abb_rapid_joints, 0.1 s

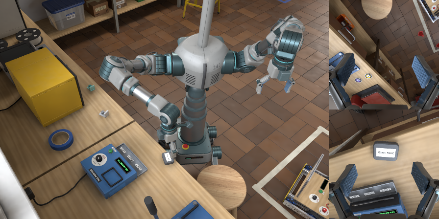R joints 139 38 -125 101 -61 78 -59, 507 -204 86, -2 -1 -100, 94 33 -2, 92. L joints 162 17 -134 60 -32 108 -151, 495 183 385, 0 0 -100, 0 100 0, 96. Torso joints 229. Base. Camera 1290 -272 1146, -69 5 -72, 6 100 0
T_ROB_R: MoveAbsJ [138.5,38.1,-125.2,101.1,-61.2,78.1,-59.1], vmax, fine, tool0;
T_ROB_R: g_MoveTo 92.0;
T_ROB_L: MoveAbsJ [162.0,16.7,-134.0,60.2,-32.2,107.9,-151.4], vmax, fine, tool0;
T_ROB_L: g_MoveTo 96.0;
Set_torso [229.1];
Set_base [0.0,0.0,0.0];

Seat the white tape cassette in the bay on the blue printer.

T_ROB_R: MoveAbsJ [136.9,38.4,-126.0,102.4,-63.3,75.5,-51.0], vmax, fine, tool0;
T_ROB_L: MoveAbsJ [162.2,16.7,-133.9,60.1,-32.1,108.1,-151.4], vmax, fine, tool0;
Set_torso [227.8];
